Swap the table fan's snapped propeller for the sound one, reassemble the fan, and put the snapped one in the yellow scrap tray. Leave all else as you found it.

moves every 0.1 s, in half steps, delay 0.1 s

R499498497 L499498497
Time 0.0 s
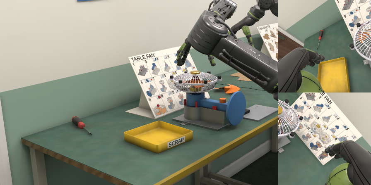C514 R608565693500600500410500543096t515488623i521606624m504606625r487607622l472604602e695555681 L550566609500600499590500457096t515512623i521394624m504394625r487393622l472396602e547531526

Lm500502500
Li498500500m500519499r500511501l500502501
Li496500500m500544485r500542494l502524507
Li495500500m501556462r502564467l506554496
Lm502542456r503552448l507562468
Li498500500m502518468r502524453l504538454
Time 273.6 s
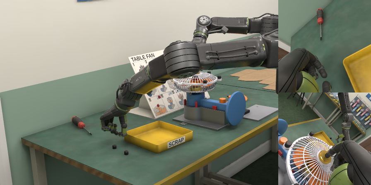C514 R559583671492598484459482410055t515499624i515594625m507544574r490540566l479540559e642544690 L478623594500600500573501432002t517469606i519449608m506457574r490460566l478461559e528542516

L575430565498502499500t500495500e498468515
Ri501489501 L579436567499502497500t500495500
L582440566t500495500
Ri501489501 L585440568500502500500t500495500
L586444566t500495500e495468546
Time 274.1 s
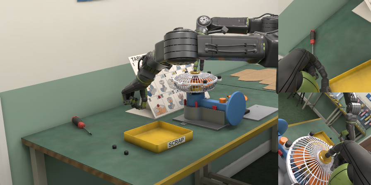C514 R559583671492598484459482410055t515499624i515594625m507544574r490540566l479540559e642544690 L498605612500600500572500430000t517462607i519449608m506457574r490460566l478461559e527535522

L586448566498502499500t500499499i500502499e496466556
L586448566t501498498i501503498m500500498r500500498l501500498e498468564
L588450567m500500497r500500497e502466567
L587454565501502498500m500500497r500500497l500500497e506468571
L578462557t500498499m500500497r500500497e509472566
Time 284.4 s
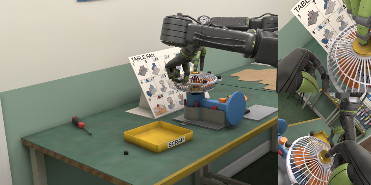C514 R559583671492598484459482410055t515499624i515594625m507544574r490540566l479540559e642544690 L537593642500600500570500429004t518467607i518442608m507455563r490457556l478459551e527530552

L501478498t499510499i499488499m500501503r500501502l500501501
L498462496t498514500i498485499m500500506r500504503l500502505
L484470481t499508500i498490499m500502507r500501505l500501504e499484474
L468490460500502500500t499502500i499496500m500500506r500501504l500501503e495494450
L449514438500506500500m499500505r500499505l501501505e490514424
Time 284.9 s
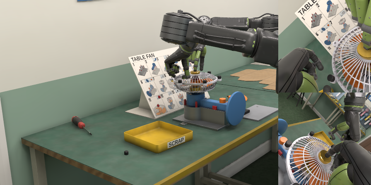C514 R559583671492598484459482410055t515499624i515594625m507544574r490540566l479540559e642544690 L534588639500600500570500429024t517480606i517427607m507457569r490459560l478460555e527527546

L435532423500508500500t500499500r500501505l501501504e492528406
L430544415500512500500m500500502r500501504l501500504e498534396
L434552413500516500500m500500501r500500502e505538403
L436554417499520502500r500500501e511536404
L436558417499522502500e517534414
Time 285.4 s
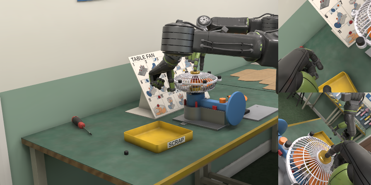C514 R559582671492598484459482410055t515499624i515594625m507544574r490540566l479540559e642544690 L517598617500600500562500421023t516479606i517427607m506456574r490460565l479461560e528536519

L436558417500522500500e522528422
L437556415500522500500
L437552415500520500500
L435552414499520502500
Ri501487501 L434548416499520502500
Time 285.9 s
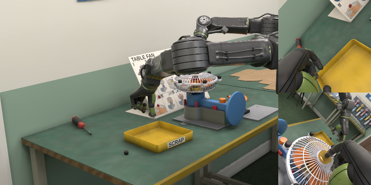C514 R559582671492598484459482411054t515499624i515594625m507544574r490540566l479540559e642544690 L499614593501600500544500410023t516479606i517427607m506456574r490460566l479461560e534543502

L435546414499518502500
L440550422499516502500
L451554435501514503500
L472548462
L489540487500504500500
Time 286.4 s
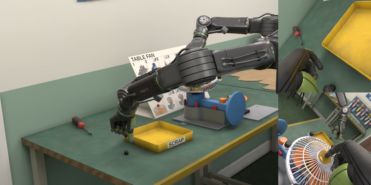C514 R559582671492598484459482410054t515499624i515593625m507544574r490540566l479540559e642544690 L483629573500600500531500405023t516479606i517427607m506456574r490460566l479461560e535549499

Ri500488501 L500522500
hold
L502498501499500502500
hold
Ri501489502
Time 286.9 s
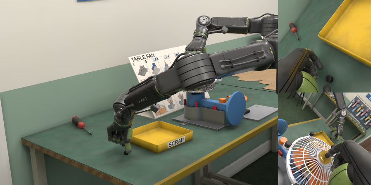C514 R559582671492598484459482410054t515499624i515594625m507544574r490540566l479540559e642544690 L483633572500600500530500405023t516479606i517427607m506456574r490460566l479461560e535550501

hold
hold
hold
L503498502
Ri501488501
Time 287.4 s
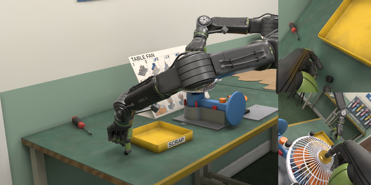C514 R559582671492598484459482410055t515499624i515594626m507544574r490540566l479540559e642544690 L483633572500600500530500405023t516479606i517427607m506456574r490460566l479461560e535550501

hold
hold
L500510500t501495500i501505500
L500520500
L502520501e493502512
L502514501i500505500
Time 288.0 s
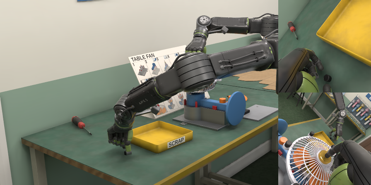C514 R559582671492598484459482410055t515499624i515594626m507544574r490540566l479540559e642544690 L483636572500600500530500405016t517475606i517431607m506456574r490460566l479461560e534551502

Ri501489500 Lt500499500
Lt500499500i500505500
L502498501t500497500i501505500
Lt500496500
Lt500496500i500505500
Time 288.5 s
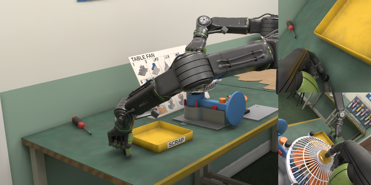C514 R559583671492598484459482410055t515499624i515594625m507544574r490540566l479540559e642544690 L483638572500600500530500405010t517472606i518438608m506457574r490460566l479461560e534551503

Lt500496500i500505500
Ri500489502 Lt500497500i500505500
Li500503500
Lt501497498i501504497m500500499r500500499l500500499
Lt501492495i502508494m500500497r500500497l500500497
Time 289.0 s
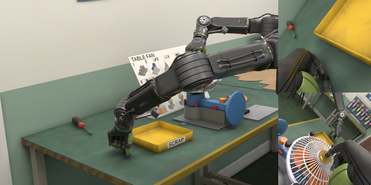C514 R559583671492598484459482410055t515499624i515594625m507544574r490540566l479540559e642544690 L483638572500600500530500405005t517468607i518442609m506457574r490460566l479461560e534551503

Ri501488502 Lt502488493i503512492
L502496501t501490495m500500497r500500497
L503480502t501488495i501514493m500500497r500500497l501499498
L505462508m500500497l501499498
L515450530t502488494m500500497r500500497l501499498
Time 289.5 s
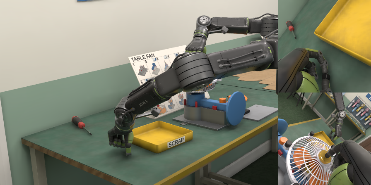C514 R559582671492598484459482410055t515499624i515594626m507544574r490540566l479540559e642544690 L483635572500600500530500405003t517467606i521442608m506456569r491460561l479460556e534550501

Ri501489501 L527444556500502500500m500500497r500500497l500500498
L538440579
L545438595501502498500m500500497r499499498l500500498
L548440599501504498500e481468547
L549440600500506500500e478468555
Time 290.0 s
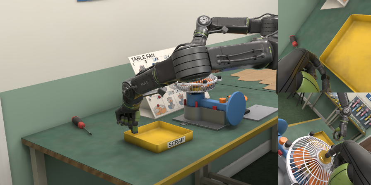C514 R559583671492598484459482410055t515499624i515594626m507544574r490540566l479540559e642544690 L492620591500600500528500404003t518467606i518442609m506456565r490459558l479460553e531543508

L549440600500508500500m500499498r500499499l500499498e480472560
Ri501489500 L549442600500508500500e482472564
L551440601500510500500e485468571
L550440598500510500500r500499499e489466575
L552440599500510500500e492470582
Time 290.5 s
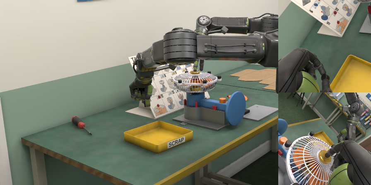C514 R559583671492598484459482410055t515499624i515594625m507544574r490540566l479540559e642544690 L505604619500600500521500402003t518467606i518442609m506455562r490458557l478459551e527534526

L550442598501512498500e497476582
L551442601501514498500e503474588
Ri500488502 L550448598500514500500
L553450598502516501500
L552460592502520501500
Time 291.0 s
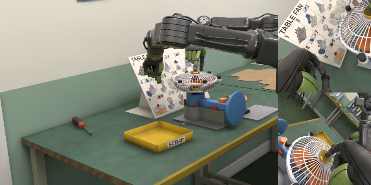C514 R559583671492598484459482410055t515499624i515595625m507544574r490540566l479540559e642544690 L518589646500600499509499400003t518467606i518442609m506455562r490458556l478459551e527528550

Ri501487502 L547486580500530500500
L542508565500538500500e515528572
L534520549502538501500e514528558
L526518534502530501500e512528545
Ri501486502 L516510517501516498500
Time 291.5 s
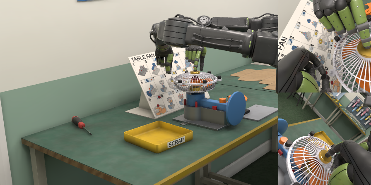C514 R559583672492598484459482410055t515499624i515595625m507544574r490540566l479540559e642544690 L529588665500600500478500402003t518467606i518442609m506455562r490458556l478459551e531534568

hold
L500498500
hold
Ri501486501
L500504500
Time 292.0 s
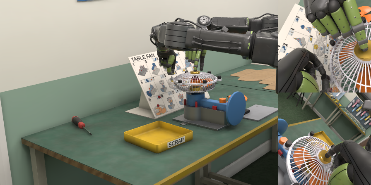C514 R559583671492598484459482410055t515499624i515595626m507544574r490540566l479540559e642544690 L531589667501600500474500403003t518467606i518442609m506455562r490458556l478459551e531535569

L501508503
L501510503
Ri501486501 L500508500
hold
Lt500489494i503514491r500499499l500499500
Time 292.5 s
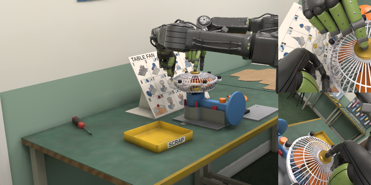C514 R559583671492598484459482410055t515499624i515594626m507544574r490540566l479540559e642544690 L531591667501600500474500403003t518467606i518442609m506455562r490458556l478459551e531537570

hold
hold
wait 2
L499500497
Ri502486500
hold
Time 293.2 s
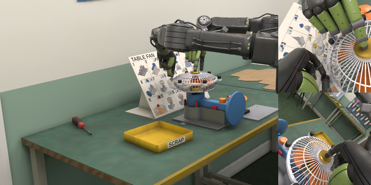C514 R559583671492598484459482410055t515499624i515594625m507544574r490540566l479540559e642544690 L531591667501600500474500403003t518467606i518442608m506455562r490457556l478458551e531537569

hold
hold
Ri501486502 L501506498499500502500t501487493i504516489
L501512498t501484491i504518487
L501516498
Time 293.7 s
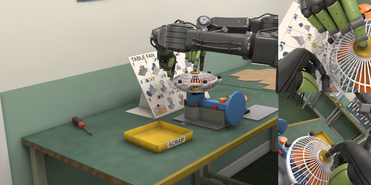C514 R559583671492598484459482410055t515499624i515595625m507544574r490540566l479540559e642544690 L531592667500600500474500403003t518467606i518442608m506455562r490457556l478458551e531537569

Ri501485502 L501516498
Ri502485502 L501516498
hold
hold
R501512498508502495500 L501510498t500487494i503514491
R501500494 L501504498t500496498i501505497
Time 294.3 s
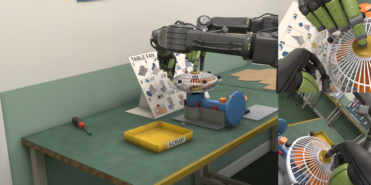C514 R559582671492598484459482411055t515499624i515594626m507544574r490540566l479540559e642544690 L531593667500600501475501403003t518467606i519442608m506455562r490457556l478458551e531538570

R501486494508502495500 L501502498t500501500i500499500
R502472497 L499496497t500504500i500497500
R502462497i500498500 L502478497t500506500i500495500
R503460495i499510499 L501460494t498514501i498485500m500501505r500502504l500502503
R503474495i498513498 L494460475500496500500t498510501i498487500m500501506l500501503e495476481
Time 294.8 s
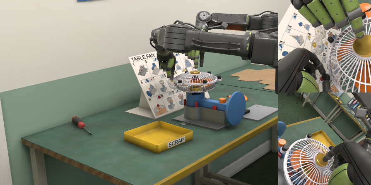C514 R559576671494599487457486411048t515499624i516581627m507544574r490540566l479540559e642540690 L530590667500600500474500403010t518471606i518438608m506455562r490457556l478458551e531536569

L481470454500492500500t498505500i498492500m500500506r500502507l501502506e488474458
Ri499505499 L466480428500486500500m500500506r500500504l501501503
Ri500502500 L456488408500480500500m500500506r500500503l501502504
L451492395500476500500r500500502
L450492393500474500500l500501502e490492398
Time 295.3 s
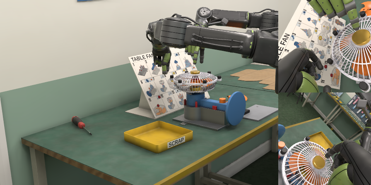C514 R559575670494599487457486411055t515499624i515594625m507544574r490540566l479540559e642539690 L522584650499600500487500401022t516479606i516427608m506457573r490459563l479461557e527531547

L452494394500472500500r500500502l500500502e497492400
L456496396500468500500r500500502e504494404
L458498400498464499500
L464498406498464499500r500501501
L474496431498472499500
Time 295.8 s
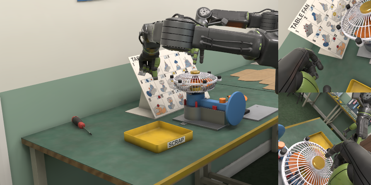C514 R559575670494599488457486411055t515499624i515594625m507544574r490540566l479540559e642539690 L509584621500600500518500402022t516479606i516427608m506456574r490459566l479461559e529530520

L483498455498480499500
L494498480499490502500
L501498494
L503498499500500500500
hold
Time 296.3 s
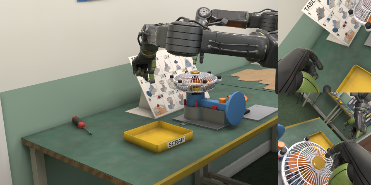C514 R559575670494599488457486411055t515499624i515594625m507544574r490540566l479540559e642539690 L506584612500600500530500405022t516479606i516427608m506456574r490460566l479461559e530531514

hold
Rt500499500i500502500
Rt500496500i500506500
Rt500492500i500509499
Rt500491499i500508498
Rt500493499
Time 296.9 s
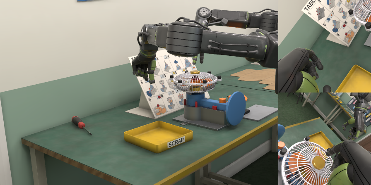C514 R559575670494599488457486411067t515491624i515603624m507544574r490540566l479540559e642539690 L505584612500600500530500405022t516479606i516427608m506456574r490460566l479461559e530531514

hold
hold
hold
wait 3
R520500517500516500500t500504501i500497501
R541504537501534498500t500517501i500481502e571492529
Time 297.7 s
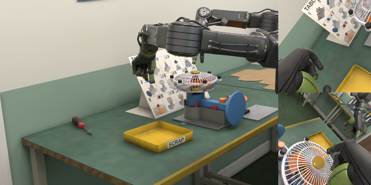C514 R559575670494599488456486411071t515488623i515605623m507544574r490540566l479540559e645539691 L505584612500600500530500405022t516479606i516427608m506456574r490460566l479461559e530531514

R567508559503552499500t500516501
R581512575504566498500t500513500i500486500
R587522581503570495500i500496500
R582534578503568495500e614494508
R571558571503560495500t501513500i501488500m500500499r500500499l500500499
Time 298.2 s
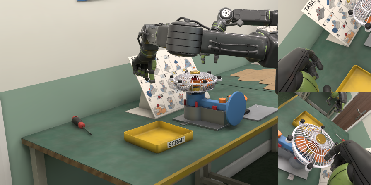C514 R578579689492600495415490447044t515506624i515586625m507544574r490540566l479540559e677538699 L506583612500600500530500405022t516479606i516427608m506456574r490460566l479461559e530531514

R561578565502552497500t500504500i500497500m499500500r500500501l500499500
R557590560500546496500t501517499i501485499m500500499r500500499l500500499
R557590560500542496500t500497500i500505500m500500501r500500501l500500501
R562586563503542495500i500505500
R566578565503542495500e540514492
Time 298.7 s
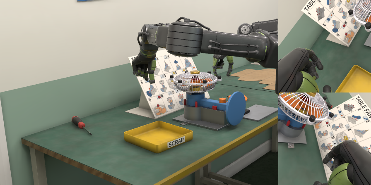C514 R594602708495600499400495491029t515516624i515578625m506544574r490540566l479539559e694544697 L506584612500600500530500405022t516479606i516427608m506456574r490460566l479461559e530531515

R565576563501540494500e530510493
R556572555500534493500e516510496
R536562533500522496500
R513548513501508498500
R502524501501502498500
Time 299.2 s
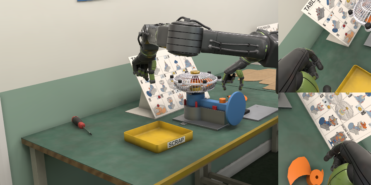C514 R608622722499600500402500521038t515510624i515583625m506544575r490540566l478539560e699547696 L506584612500600500530500405022t516479606i516427608m506456574r490460566l479461559e530531515

R501506498
hold
hold
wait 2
R498496496
hold
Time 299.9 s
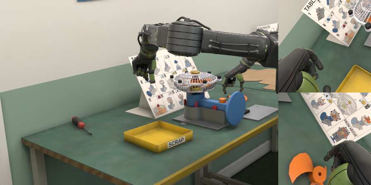C514 R608624722500600500402500521038t515510624i515583625m506544575r490540566l478539560e698548697 L506584612500600500530500405022t516479606i516427608m506456574r490460566l479461559e530531515

hold
hold
R501512498t500506500i500495500
R501528498500498500500
R501530498i500495500
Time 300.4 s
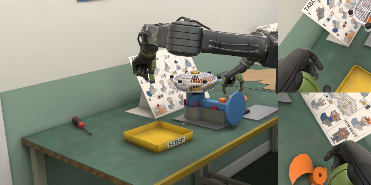C514 R607626721500600500402500521034t515513624i515581625m506544575r490540566l478539560e697549697 L506584612500600500530500405022t516479606i516427608m506456574r490460566l479461559e530531515

R500518500t500504500i500495500
R501508498t500503500i500495500
Rt500503500i500495500
Rt500504500i500495500
Rt500504500i500495500
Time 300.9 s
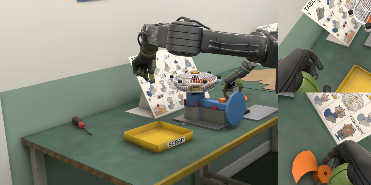C514 R607630721500600500402500520025t515519624i515573625m506544575r490540566l478539560e696550697 L506584612500600500530500405022t516479606i516427608m506456574r490460566l479461559e530531515

Rt500504500i500495500
Rt500504500i500495500
Rt500504500i500495500
Rt500501500i500499500
Rt500505499i501494499m500500499r500500499l500500499
Rt500510498i501489497m500500497r500500497l501500497
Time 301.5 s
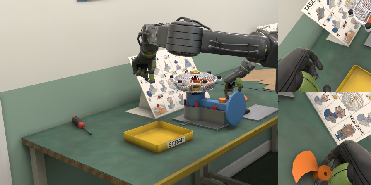C514 R607630721500600500402500520018t515522625i515569626m506544575r490540566l478539560e696550697 L506584612500600500530500405022t516479606i516427608m506456574r490460566l479461559e530531515

Rt501514497i502486496
Rm500500497r500500497
Rt501516496i502486496m500500497r500500497l501500497
R501494498i501486496m500500497
R501478498t501516496i501485496m500500497r500500497
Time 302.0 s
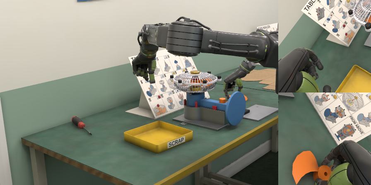C514 R607630722500600500402500520016t515524624i516567625m507544570r490540562l479539556e696550697 L506584612500600500530500405022t516479606i516427608m506456574r490460566l479461559e530531515

R501456498m500500497r500500497l500500498
R501428498m500500497l500500498
R501404498m500500497r500501497l500500498e516468496 Le499502502
R501386498e518462494
R501380498m500500497l500501499e512468496
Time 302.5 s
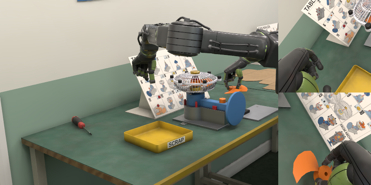C514 R607612722500600500402500520016t515524624i515567625m507544565r490540558l479539553e701543696 L506584612500600500530500405022t516479606i516427608m506456574r490460566l479461559e530531514

R500374500e510468495
R501376498m500501498r499501499l500501499e502468497 Le501492503
R501380498e497468498
R500388500e491468499
R499412497r500501499l500501499e488474500
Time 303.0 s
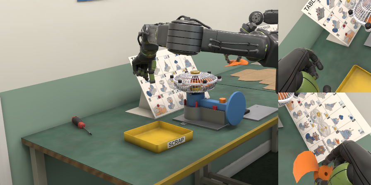C514 R607579722500600500402500521016t515524624i515567625m507545563r490542557l478541551e702535695 L506584612500600500530500405022t516479606i516427608m506456574r490460566l479461559e530530515

R501442498
R501470498
hold
hold
hold
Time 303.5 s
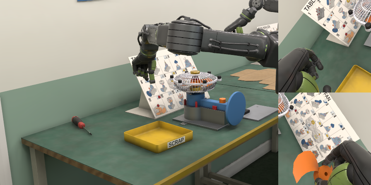C514 R607568722500600500402500520016t515524624i515567625m507545562r490542556l478542551e701532695 L506584612500600500530500405022t516479606i516427608m506456574r490460566l479461559e530530515

hold
B500501501
B496508511
B489520528
B482532544
B479537551
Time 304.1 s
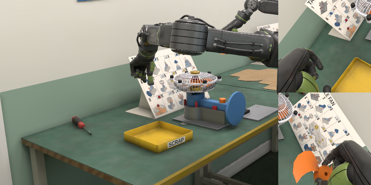C514 R594569711500600499401500513016t515524624i515567625m507545562r490542556l478542551e690532690 L501584594500600499537499407022t516479606i516427608m506456574r490460566l479461559e533530496

B480534547
B486524533
B494511515
hold
hold
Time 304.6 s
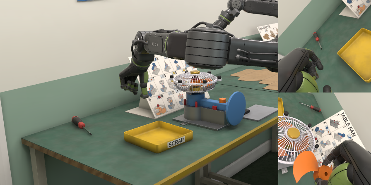C514 R578568690500600500400500503016t515524624i515567625m507545562r490542556l478542551e675533681 L497583565500600501546500411022t516479606i516427608m506456574r490460566l479461559e538530474

hold
hold
hold
hold
hold
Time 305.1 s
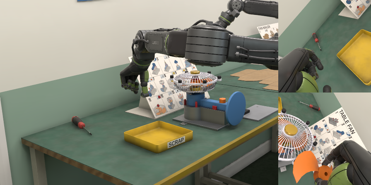C514 R577568690500600500400500503016t515524624i515567625m507545562r490542556l478542551e675532681 L497584565500600500546500411022t516479606i516427608m506456574r490460566l479461559e539530474

hold
hold
R486498480500502500500
R469496455500504500500
R447494433500506500500
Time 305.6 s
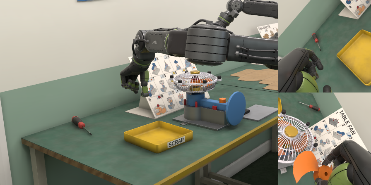C514 R574568687500600500400500504016t515524624i515567625m507545562r490542556l478542551e672531681 L497584566500600500546500411022t516479606i516427608m506456574r490460566l479461559e539530474

R430494415502506501500
R422496406502506501500e423468493
R421498403500508500500e415464486
R421498403500510500500e405468480
R423500404500512500500e403474474
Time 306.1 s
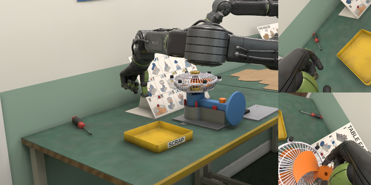C514 R553568662501600500401501511016t515524624i515567625m507545562r490542556l478542551e651524678 L497584565500600500546500411022t516479606i516427608m506456574r490460566l479461559e539530474

R423504407501512503500e401476466
R423510404501514503500e399476455
R424512405500516500500
R426516406500516500500
R429530408501516503500
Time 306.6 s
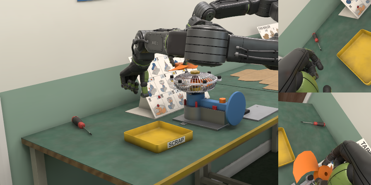C514 R531572635501600500403501525016t515524624i515567625m507545562r490542556l478542551e623519665 L497584565500600500546500411022t516479606i516427608m506456574r490460566l479461559e539530474

R435542411501516503500e409512431
R443562416499516502500e415520428
R452576424499516502500e425534431
R462590435502514501500e433548436
R471598443502514501500e443556440
